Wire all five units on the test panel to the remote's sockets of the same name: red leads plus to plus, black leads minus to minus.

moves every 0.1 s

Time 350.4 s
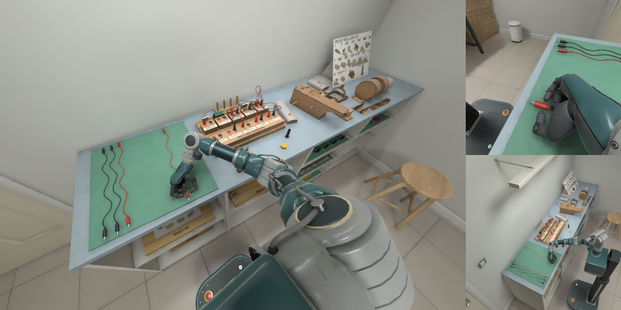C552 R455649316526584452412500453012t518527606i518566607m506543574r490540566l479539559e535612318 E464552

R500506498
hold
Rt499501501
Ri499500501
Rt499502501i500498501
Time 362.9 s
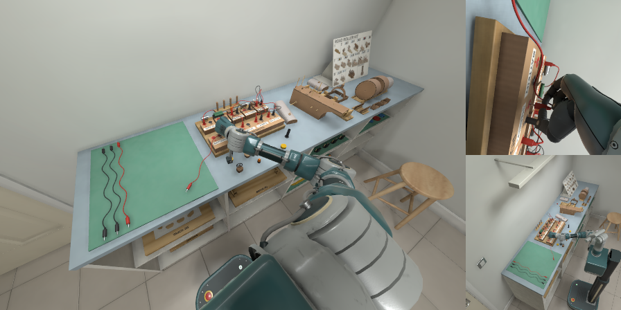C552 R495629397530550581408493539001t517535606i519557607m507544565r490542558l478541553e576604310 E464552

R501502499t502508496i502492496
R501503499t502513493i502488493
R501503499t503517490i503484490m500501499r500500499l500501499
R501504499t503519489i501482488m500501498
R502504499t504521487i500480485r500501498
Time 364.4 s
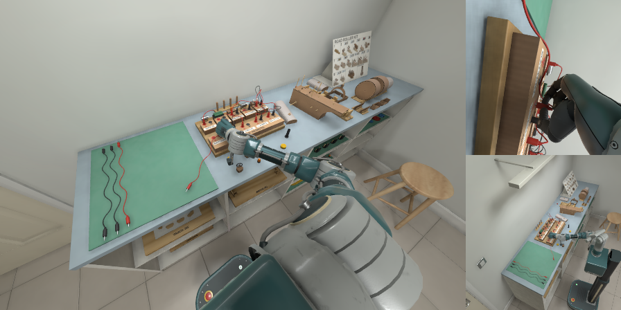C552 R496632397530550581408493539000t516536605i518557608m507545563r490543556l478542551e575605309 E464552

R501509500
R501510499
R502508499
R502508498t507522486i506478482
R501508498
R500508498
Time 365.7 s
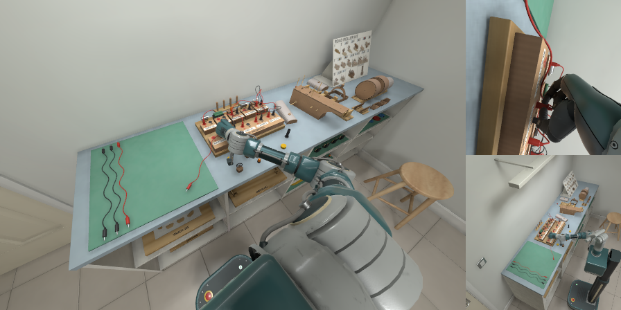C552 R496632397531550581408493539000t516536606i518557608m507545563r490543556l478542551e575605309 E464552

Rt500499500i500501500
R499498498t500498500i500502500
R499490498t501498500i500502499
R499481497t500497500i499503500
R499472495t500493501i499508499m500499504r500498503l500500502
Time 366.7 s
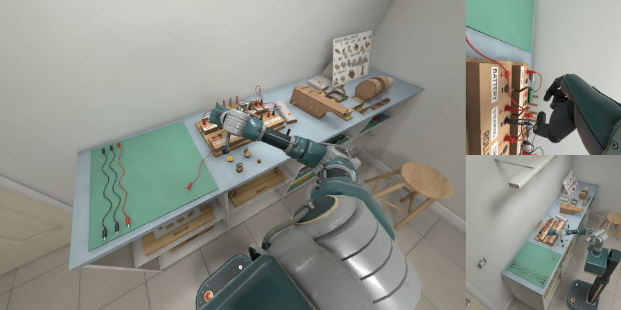C552 R491612386526567569408495539012t517528606i517566608m507544573r490540563l478540557e576596316 E464552

R480491464481499507500r500500502l500500502
R479495463481499507500r500500502
R479497463482499506500r500500502
R479497462482499506500
R479498461481499507500
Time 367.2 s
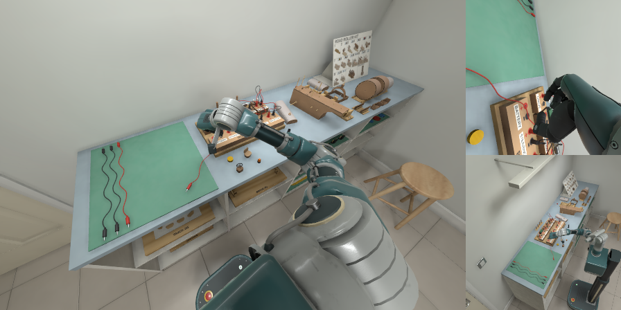C552 R479610365515589542408497539012t517528606i517566608m507544574r490540566l478540559e569598319 E464552

R479498462481499507500
R479499462482499506500
R479500463482499506500
R480504465481498507500
R482508468481499507500
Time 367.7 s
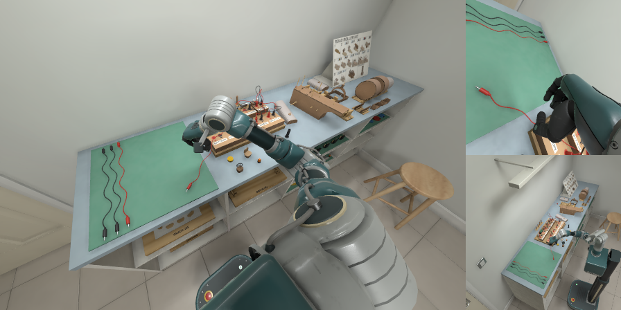C552 R468612345502600509407498537012t517528606i517566608m507544574r490540566l478540559e560604320 E464552

R485514472482499507500
R487521477482499506500
R490529482482499506500
R492535486482499507500
R494540489482499507500
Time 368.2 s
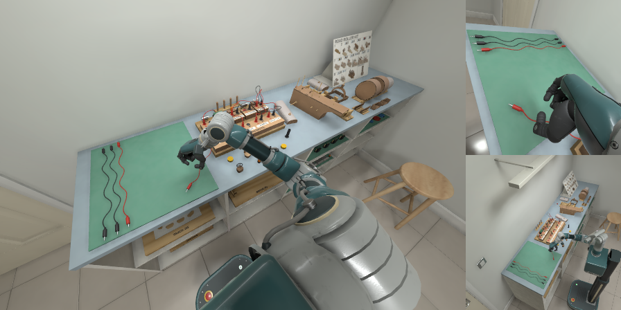C552 R462626334490596475407500536012t517528606i517566608m507544574r490540566l478540559e559612312 E464552

R495542491483499506500
R496535494488499505500
R498525496494500503500e499511487
R499513498498500501500
hold
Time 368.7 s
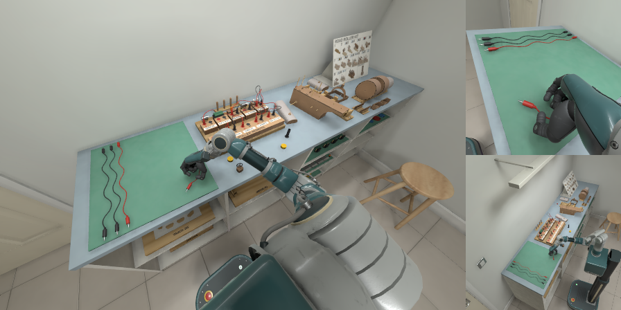C552 R460640331485591460406500535012t517528606i517566608m507544574r490540566l478540559e559619304 E464552

hold
hold
R497504494
R494509490
R491512487
R491513487
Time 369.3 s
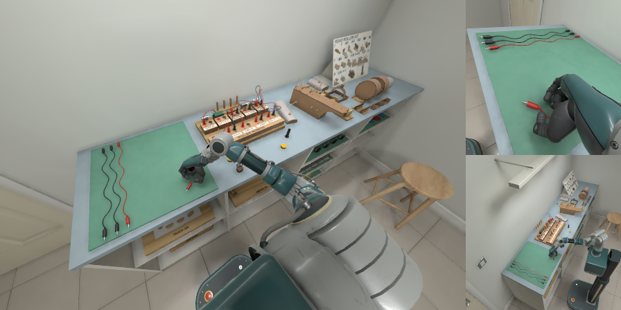C552 R458643328485591461406500535012t517528606i517566608m507544574r490540566l478540559e558620303 E464552

R494513490
R497512494
R498510497
R499509498500501500500
hold
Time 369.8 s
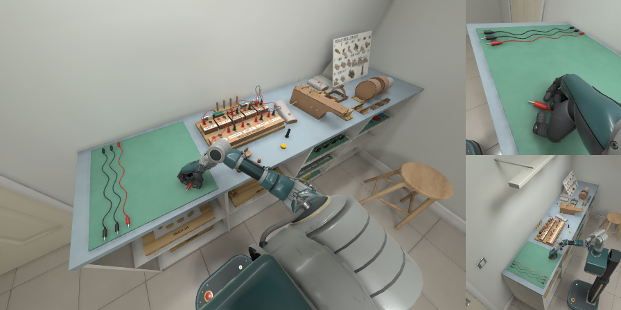C552 R456649326485591461406500535012t518528606i518566607m507544574r490540566l478540559e557622300 E464552

R500505498
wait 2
Rt499504501i500496501
hold
Ri500495501
Ri500495500
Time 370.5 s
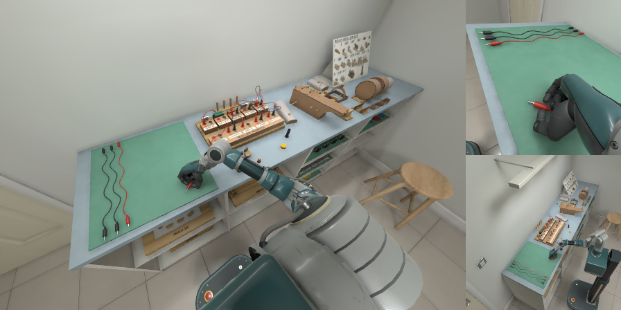C552 R456649326485591461407499536007t518531606i518562608m507544574r490540566l478540559e557622300 E464552

Rt499502500i500495500
Rt499502500i500495500
Rt499503501i500496501
Rt499503501i500496501
Rt499500500i500499500
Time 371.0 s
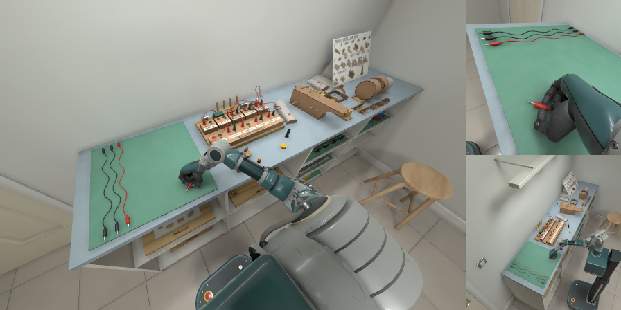C552 R456649326484591461407499536002t518533606i518557608m507544574r490540566l478540559e557622300 E464552

Rt500503498i501497498m500500499r500500499l501500499
Rt500506497i501495496m500500497r500500497l501500497
Ri501494497
Rt500506498i501494498m500500497r500500497l500500498
Rm500500497r500500497l500500498
Rm500500497l500500498
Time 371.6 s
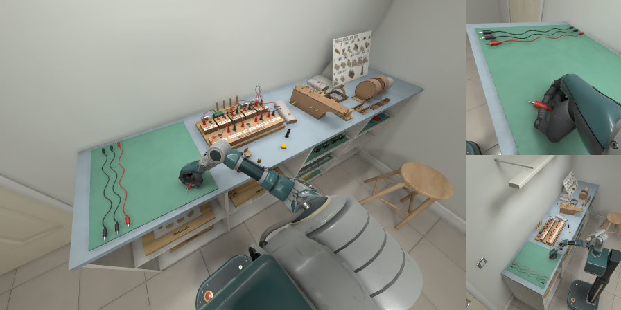C552 R456649326485591461407500536000t519535605i519556607m507544570r490540562l479540556e557622300 E464552

Rm500500497r500500497l500501498
hold
R501501498m500500497r500501497l500501498
R501495498
R502488500501500499500i501493497m500500497l500501498
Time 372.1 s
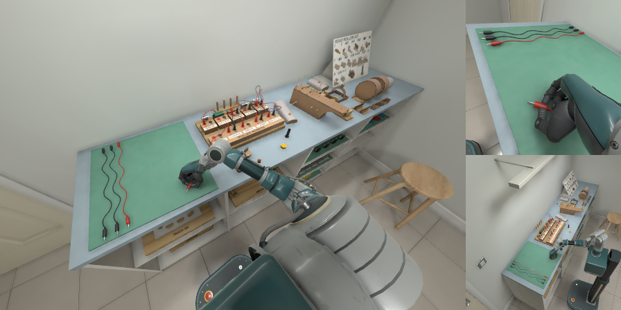C552 R456648325485591461407500536000t518535605i519556607m507544565r491541557l478541552e557622300 E464552

R503481504502500499500i501493497m500501498r499501499
R505474510505500498500t500503499i501496499m500501498r499501499
R508465517507501496500m499500500r499502499
R512458521509502494500i500496498m500500501r500501500
R513455524510502494500l500499501
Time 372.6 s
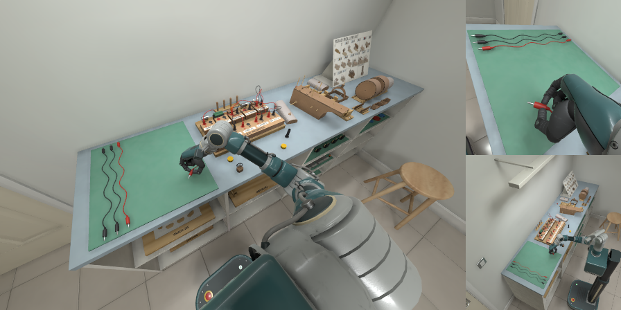C552 R461630334491596472407502538001t518535606i519556608m506545564r490543557l478542551e558616308 E464552

R513454525510502494500t500504498i500495497
R513454525510502494500t500505498i501494497l501500500
R513454524511502494500t500503499i501496498
R513454524511502494500
R513454525511502494500r500500501l500500501
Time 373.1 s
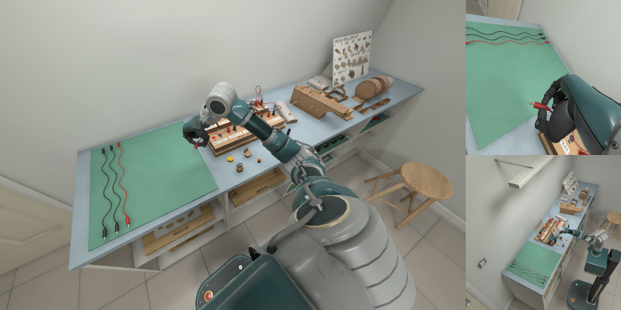C552 R468606349500600492409504542001t518534606i519556608m507545564r490543557l479542552e556602322 E464552

R513454525510502494500m500499501
R514455526510502493500
R515457528511502493500
R516460530511502494500
R517462533511502494500
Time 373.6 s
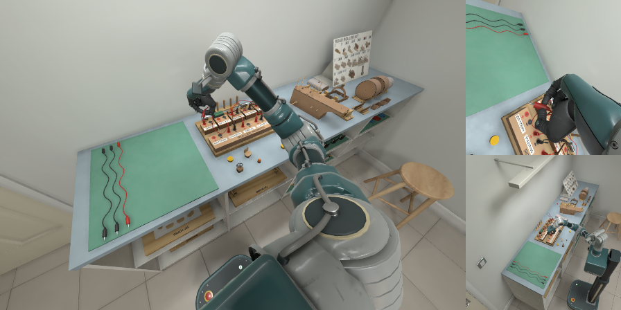C552 R477583366512599511412506547001t518534606i519556608m507544565r490543558l478541553e553587332 E464552

R518465535511502494500
R519468537511502494500t501504498
R520470538511502494500t501505498r500500499l500500499
R520471538511502494500i501495497m500501499
R521473539512502494500t501506497i501494496m500501498
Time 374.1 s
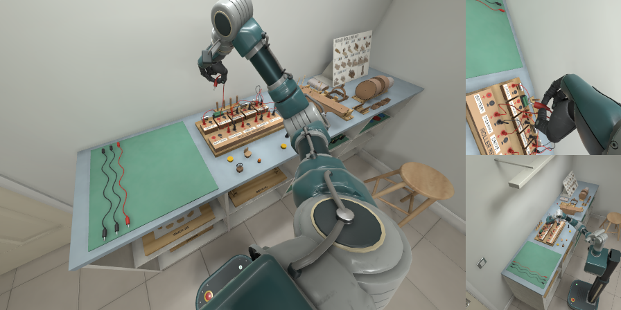C552 R488566388523593529414506551001t518534606i519556608m507545564r490542557l478541552e552574336 E464552

R523477540512502493500t501507497i501493496r500501499
R526482540512502493500t501508496l500500499
R529488540512502494500
R532495540512502494500i502492496
R533502540512502494500
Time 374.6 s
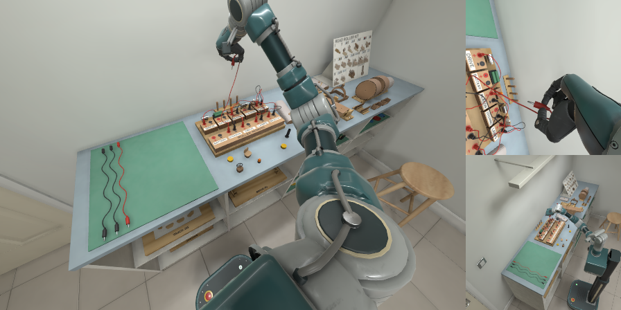C552 R504559411535582546417505555001t518535606i519556608m507545563r490543556l478541551e556568337 E464552

R533507539511502494500
R534510538511502494500
R532518535511501494500
R528529531511501494500
R522540524510502495500
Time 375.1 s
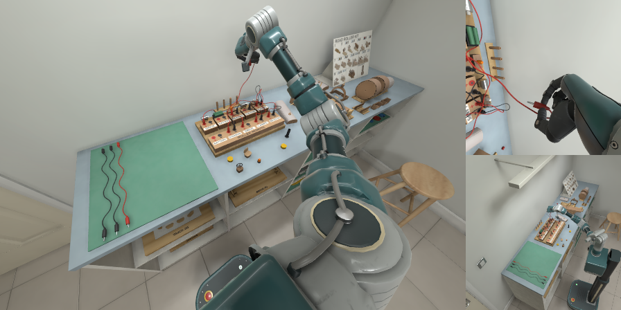C552 R521569431546567558419503559001t518535606i520556608m507545563r490543556l478541551e563571334 E464552

R514548515508501496500
R507553507506501497500
R503555503506501498500t501507497i500493496
R501556501505500498500t500504498i499495497
R501556500504500497500t500503499i499496498m500500501
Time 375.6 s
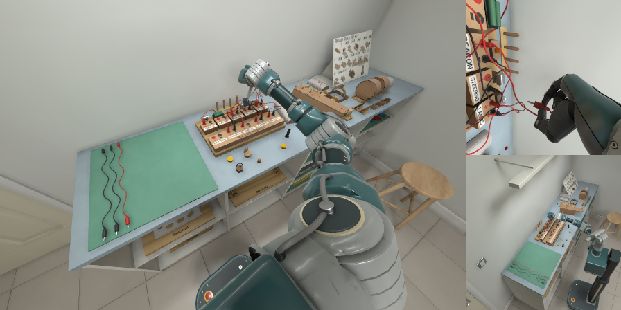C552 R525598436550558564420502561001t518534606i519556608m507545563r490543556l478541551e569581327 E464552

R501554501504501498500r500499501l501500501
R501552501504501498500
R497544503504500498500t501504498m500499501l501500501
R489532507
R484519509501500499500
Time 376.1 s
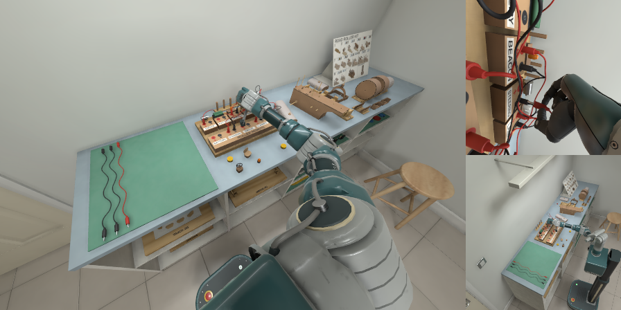C552 R523621439552553567421501561001t519534606i519556608m507544564r490542557l479541552e565592325 E464552

R482510510
R487505507
R494501502
Rt499504498i501496498r500500501l500500501
hold
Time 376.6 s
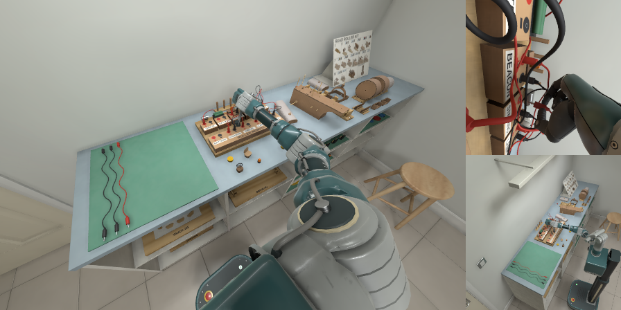C552 R519623442553553567421501561001t518534606i519556608m507544564r490542558l478541552e558594326 E464552

hold
hold
R500505500503500503500
R501510501505500505500
R501510500504500503500
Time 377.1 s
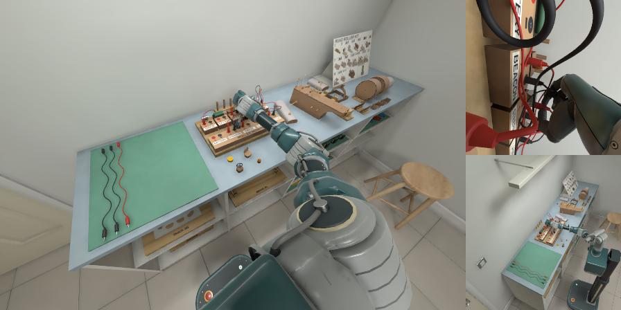C552 R519626442550552569421495561001t518534606i519556608m507544564r490542558l478541553e558596325 E464552

R501506499502500501500
R500504498
R500503498
hold
R500501499
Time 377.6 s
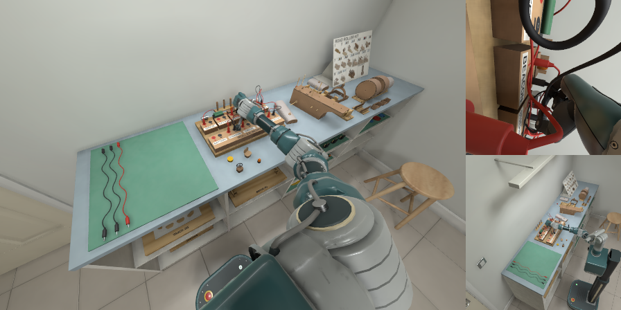C552 R519629443550552570421494561001t517534606i519556608m507544564r490542558l478541553e557597325 E464552

hold
hold
R499500497t501505498i501495497r500500499l500500499
R498500496t501506498i501494497m500501499
R498501495t501507497i501493496r499500498
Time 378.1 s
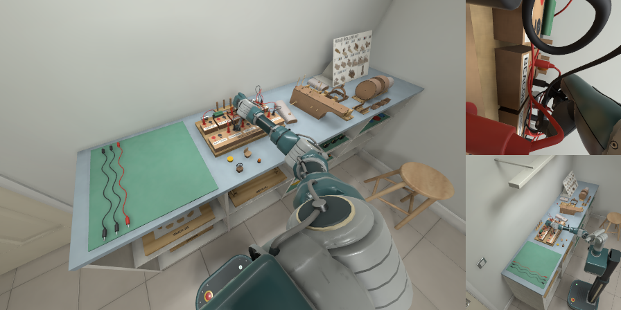C552 R519629442550551569421494561001t517534606i519556608m507545564r490542557l478541552e557598325 E464552

R498501496r499501498l500500499
Rt501508496i501492496m500500499
hold
hold
R500502498t502514493i503487492m500500501r500500501
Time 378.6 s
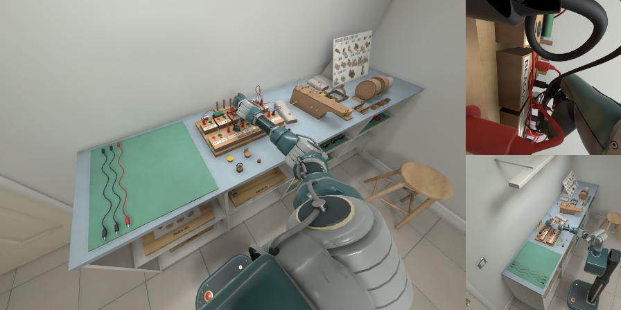C552 R518629442550551570421494561001t517535606i519556608m507545563r489543556l478541551e557598324 E464552

R500503498t504522487i505480486l501500501
R500504498t504524484i505478483l501500500
R500504498m500500499r500500499
R500505498t504524484
R501505499
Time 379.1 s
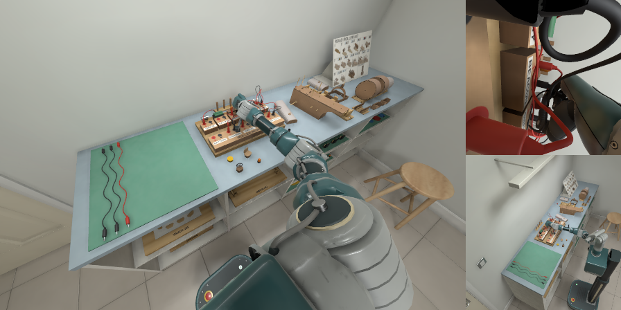C552 R518630442550551570421494561000t517535606i519556608m507545563r490543556l478541551e557598324 E464552

R501505498i505477482
R501506497
R501507496
R500507496
R500508497
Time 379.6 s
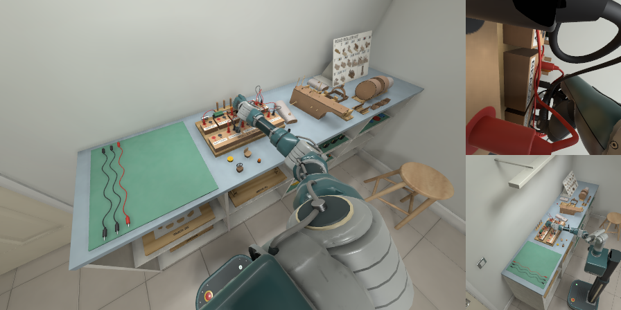C552 R519631442550551570421493561000t516536606i519556609m507545563r490543556l478541551e557599324 E464552

R499508498
R499509498
R500510499
R502511499
R502509498
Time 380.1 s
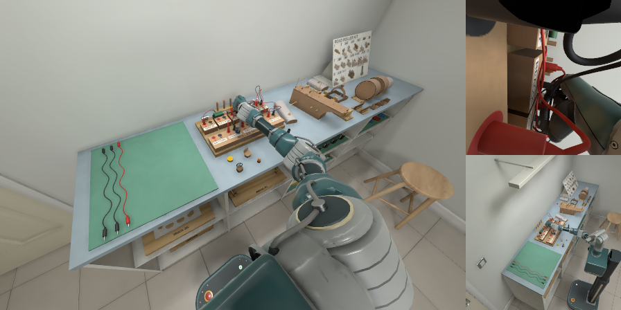C552 R519632442550552570421493561000t515536606i519556609m507545563r490543556l478541551e556599325 E464552

R502509497
R502510497
hold
R501510497
R500505498
R499500499
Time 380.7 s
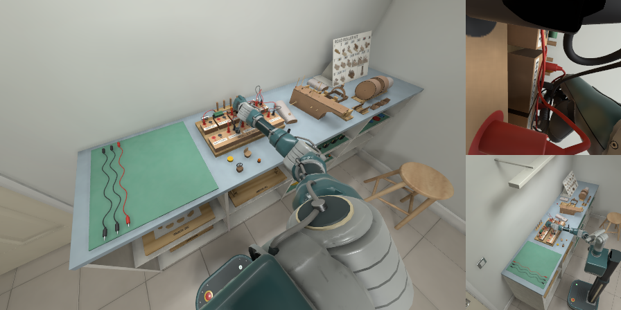C552 R519632442550552569421493561000t515536606i519556609m507545563r490543556l478541551e556599324 E464552

hold
hold
Ri505477482
Rt504516497i502484495m500500502r500499502l500500501
R500500498t502495512i498509512m499499506r500498506l500499503
R500499498t501475516i496530515m499497509l501498507
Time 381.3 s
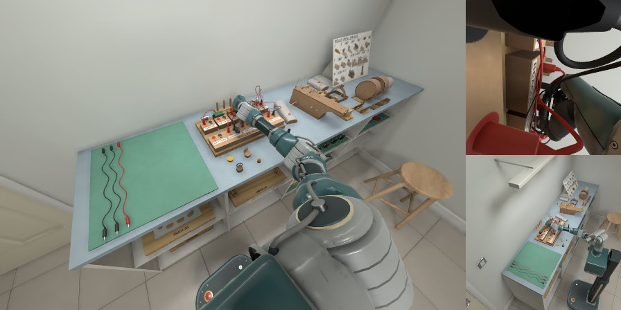C552 R518631442550552570421494561000t516535611i519556613m507544565r490542559l478541552e557599324 E464552

R500494497t500469512i496533510m500499508r500499507l501499504
R496483494t498475505i497533503m500501505r500499505
R492476491501500500500t499488501i498534500m500501503l500500502
R489472486500500500500t499497500i499511499e509491502
R486463479497498500500i500495500
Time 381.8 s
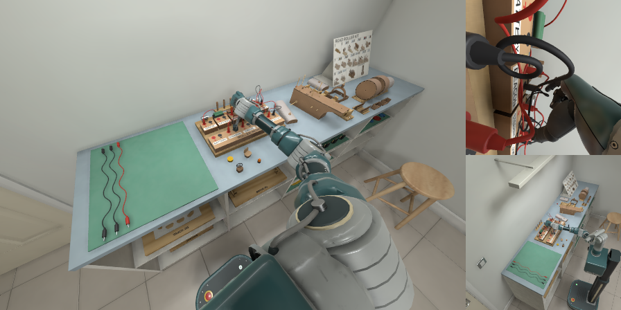C552 R516625438550552569421494561053t515504623i514599623m506543574r490540566l478539558e560597324 E464552

R483457474493496500500i501491501l500500501
R476466467489495501500
R469479461486493501500i500497501
R465490458485492501500
R465495457486493501500i500499500
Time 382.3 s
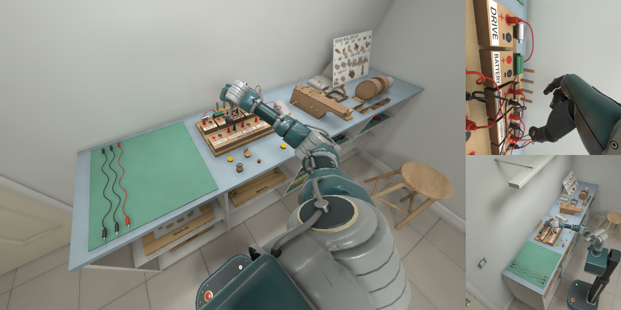C552 R501609420542566563415504552047t515504623i515590625m506543575r490540566l478539559e563590326 E464552

R465498456486493501500
R465498455486493501500
R464498456487493501500
R464499456487493501500
R464499456486493501500
